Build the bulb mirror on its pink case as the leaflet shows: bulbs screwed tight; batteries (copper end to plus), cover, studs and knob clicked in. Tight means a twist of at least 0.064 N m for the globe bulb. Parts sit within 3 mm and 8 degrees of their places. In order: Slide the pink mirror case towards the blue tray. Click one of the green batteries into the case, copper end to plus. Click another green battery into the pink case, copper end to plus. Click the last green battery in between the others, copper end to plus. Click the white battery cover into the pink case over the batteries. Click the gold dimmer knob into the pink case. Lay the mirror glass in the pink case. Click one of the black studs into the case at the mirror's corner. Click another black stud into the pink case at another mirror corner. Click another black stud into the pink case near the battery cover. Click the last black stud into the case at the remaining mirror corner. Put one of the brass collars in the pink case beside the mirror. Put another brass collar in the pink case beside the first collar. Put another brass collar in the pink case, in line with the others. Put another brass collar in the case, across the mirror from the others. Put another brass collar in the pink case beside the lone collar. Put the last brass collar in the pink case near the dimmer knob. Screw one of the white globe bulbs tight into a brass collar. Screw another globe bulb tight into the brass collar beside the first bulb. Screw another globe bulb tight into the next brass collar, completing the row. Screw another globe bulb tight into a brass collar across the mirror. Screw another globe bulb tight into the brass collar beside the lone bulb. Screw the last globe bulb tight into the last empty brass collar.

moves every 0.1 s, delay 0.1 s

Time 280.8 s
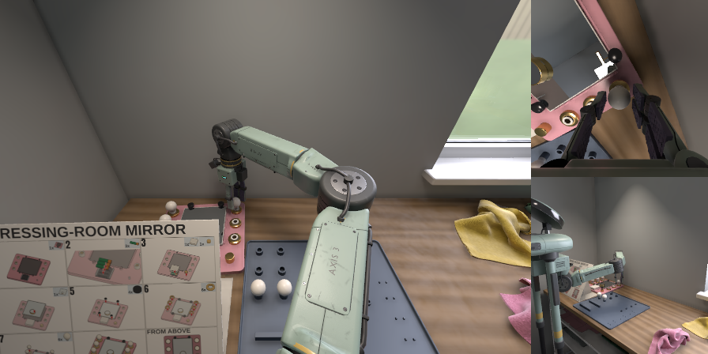C534 R474619396500600500537500593042e537563332

R500500500500442500500
R500501500500442500500
R500500500500443500500
R500500500500444500500
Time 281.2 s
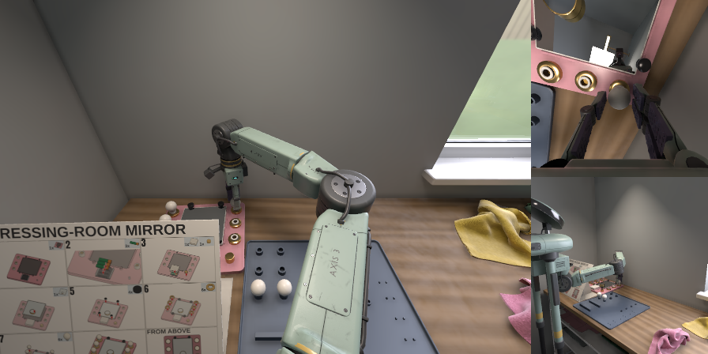C534 R474619396500600500448500585042e537565332

R500500500500461500500
hold
R500500500500497500500
hold
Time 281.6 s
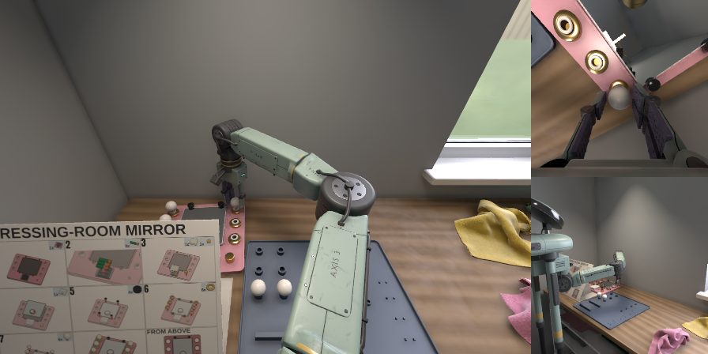C534 R474619396500600500416500554042e537566332

R500500500500500500489
hold
hold
hold
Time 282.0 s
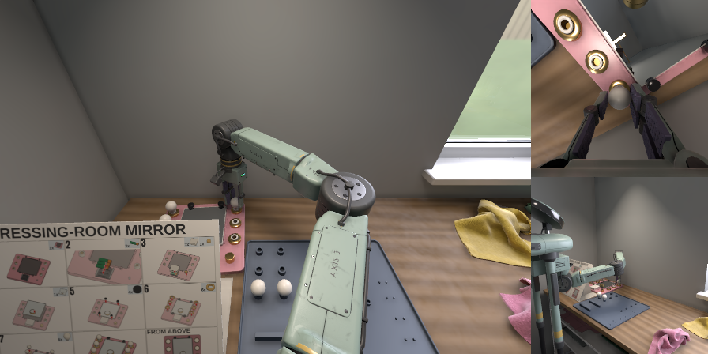C534 R474619396500600500416500554035e537566332

R500500500500502500500
R500500500500519500495
R500500500500540500500
R500500500500553500500
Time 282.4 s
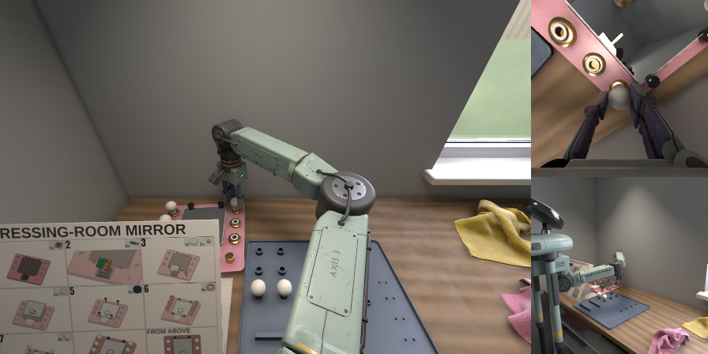C534 R474619396500600500427500568034e537566332

R500500500500557500500
R500500500500558500500
R500500500500557500500e499497500
R500500500500557500500
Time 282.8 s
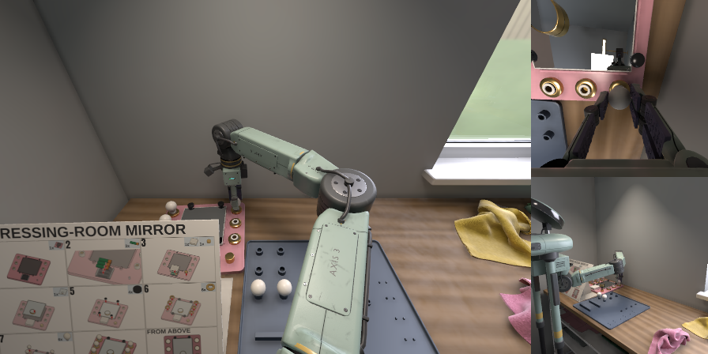C534 R474619396500600500499500600034e537564332

R500500500500557500500
R500500500500557500500
R500500501500557500500
R500500501500558500500
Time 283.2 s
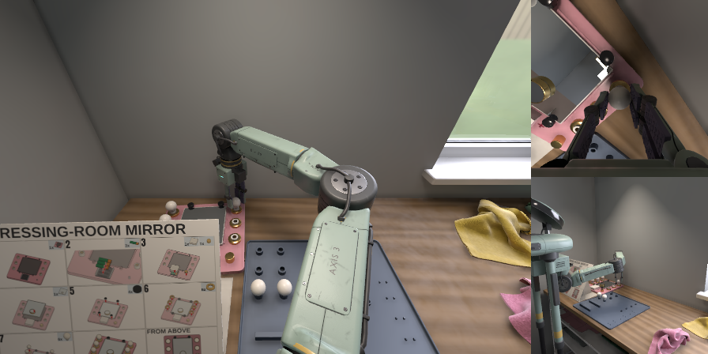C534 R474619396500600500573500569034e537562331

R500500501500558500500
R500500501500556500500
R500500501500557500500
R500500501500558500500
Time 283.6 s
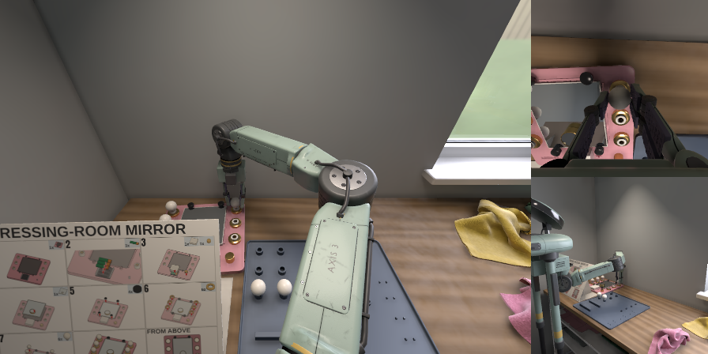C534 R474619396500600500600500494034e536559331

R501500501500558500500
R501500500500557500500
R501500500500558500500e499494499
R501500500500558500500
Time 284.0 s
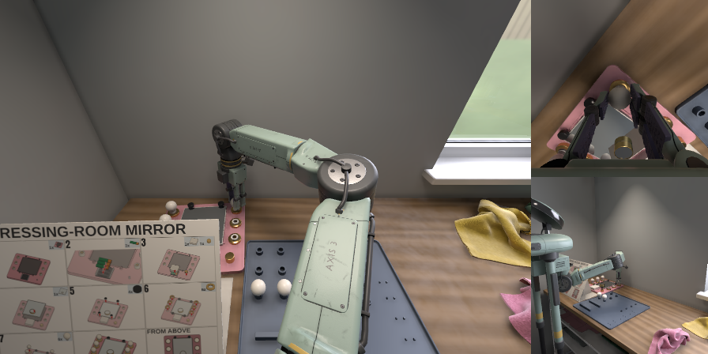C534 R474619396500600500563500422034e536555330

R501500500500557500500
R501500500500558500500
R501500500500555500510
R501500500500539499508
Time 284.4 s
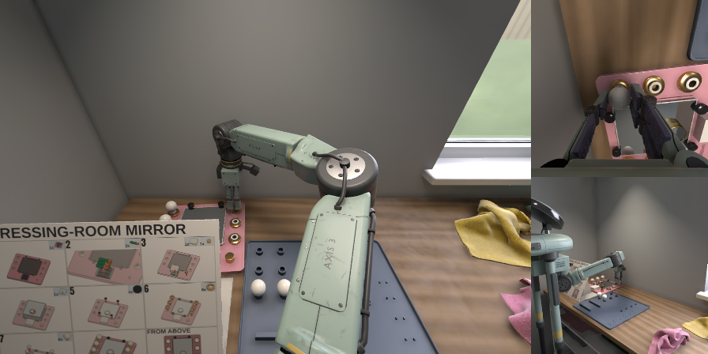C534 R474619396500600500476500403036e535551329

R499500500500516500500
R499500500500503500500
R500500500500499500500
R500500500500481500500
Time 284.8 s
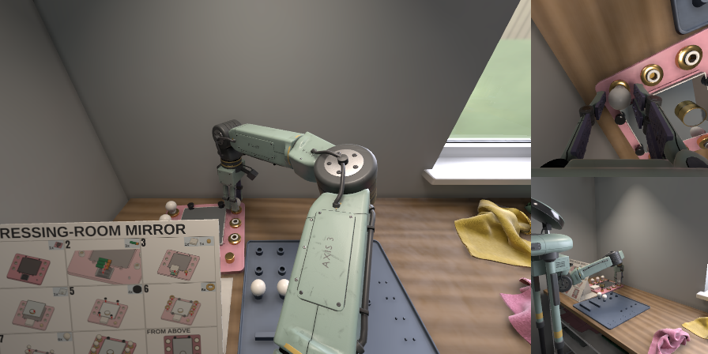C534 R474619396500600500462500408044e534550329

R500500500500457500500
R500500500500444500500
R500500500500440500500
R500500500500440500500
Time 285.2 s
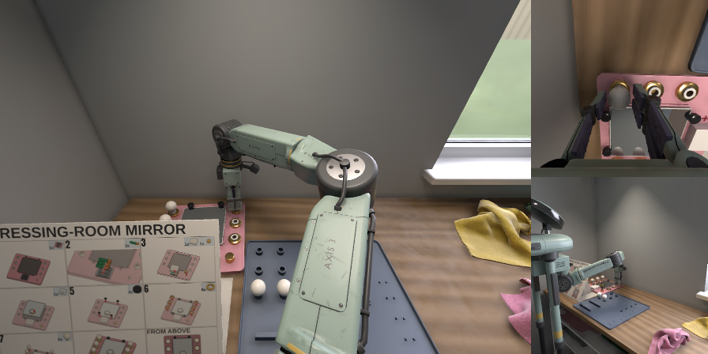C534 R474619396500600500520500402042e535552330

R500500500500439500500
R500501500500439500500
R500500500500439500500
R500500500500441500500
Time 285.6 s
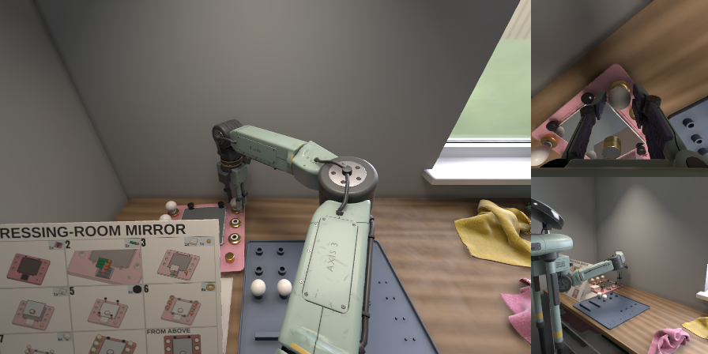C534 R474619396500600500588500453042e536557331

R500500500500441500500
R500501500500439500500
R500500500500441500500
R500500500500441500500
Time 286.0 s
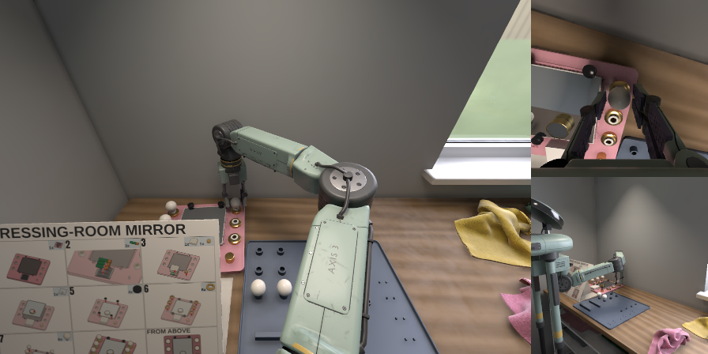C534 R474619396500600500589500545042e537561331

R500500500500440500500
R500500500500441500500
R500500500500440500500
R500500500500439500500
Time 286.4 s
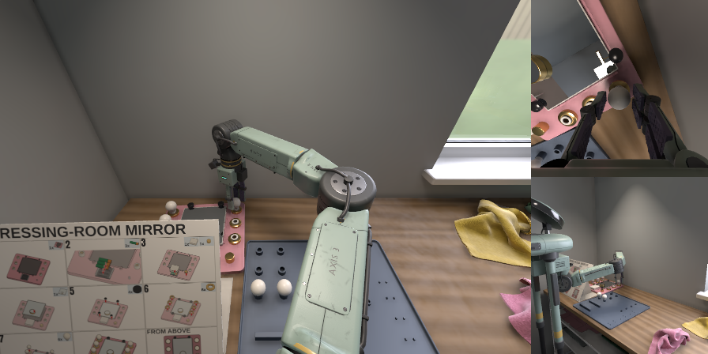C534 R474619396500600500523500597042e537563332

R500500500500441500500
R500500500500440500500
R500500500500439500500
R500500500500441500500
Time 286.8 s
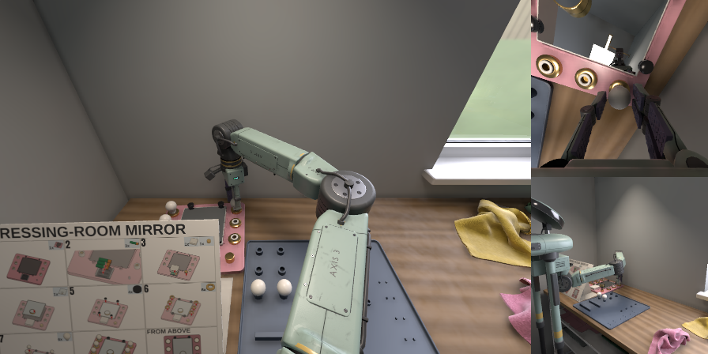C534 R474619396500600500450500586042e537565332

R500500500500443500489
R500501500500459500500
R500500500500482500500
R500500500
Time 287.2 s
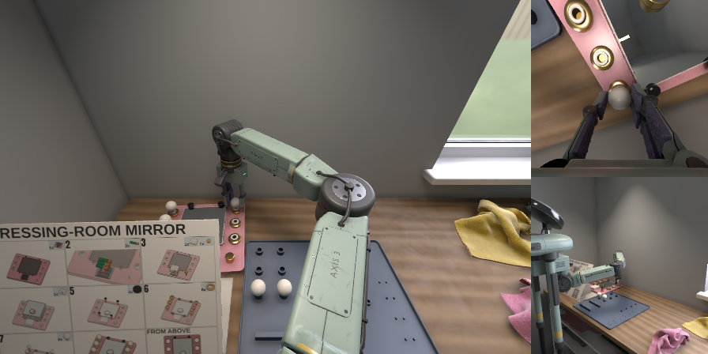C534 R474619396500600500407500536035e537567332

hold
hold
R500500500500502500495
R500500500500519500500
R500500500500540500500
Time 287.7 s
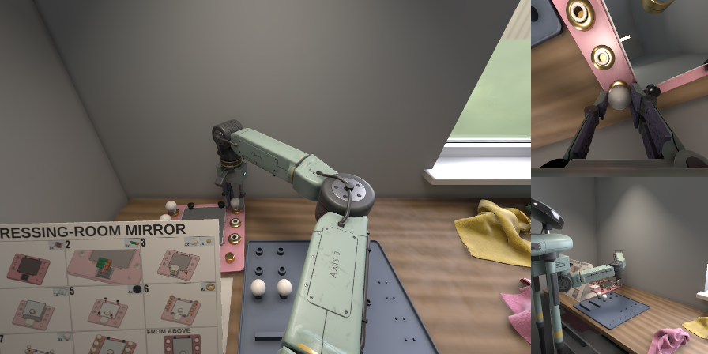C534 R474619396500600500410500544034e537567332

R500500500500553500500
R500500500500558500500
R500500500500558500500
R500500500500557500500e500499500
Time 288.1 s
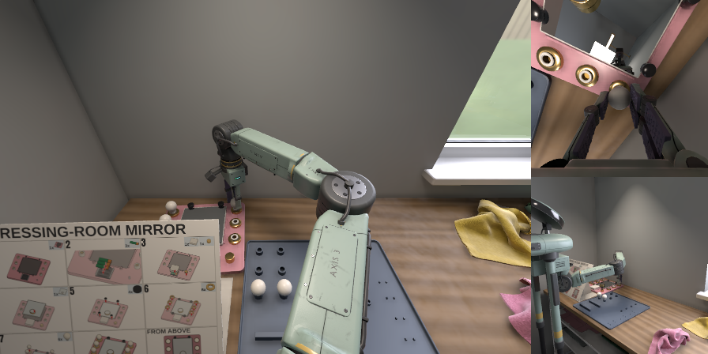C534 R474619396500600500460500591034e537565332

R500500500500556500500
R500500500500557500500
R500500500500557500500
R500500501500558500500
